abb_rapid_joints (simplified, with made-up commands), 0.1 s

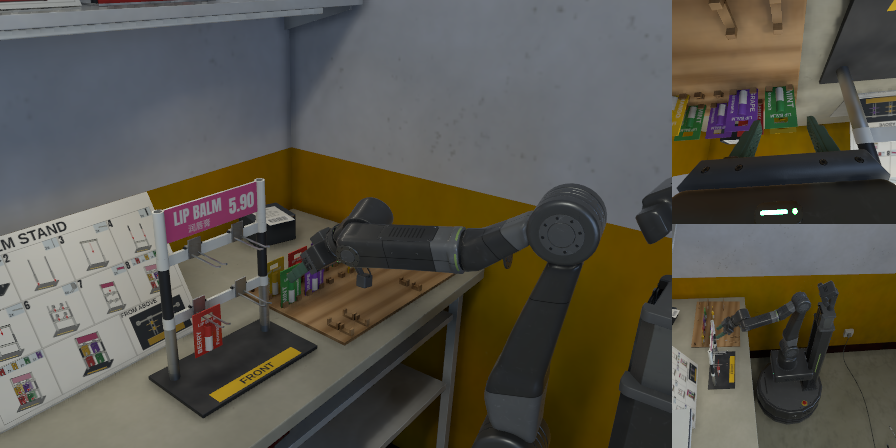R joints -10 2 98 -17 35 23, 545 -17 109, 73 -4 -68, 6 100 0, 65. Torso joints 163. Base. Camera -225 885 708, 56 -73 -38, -79 -61 1
MoveAbsJ [-9.7,2.3,97.6,-16.5,35.2,22.5], v10, fine, tool0;
g_MoveTo 64.5;
Set_torso [162.9];
Set_base [0.0,0.0,0.0];

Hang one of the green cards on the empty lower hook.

MoveAbsJ [-8.4,3.2,96.1,-15.3,35.2,20.6], v100, fine, tool0;
Set_base [0.0,0.1,0.0];
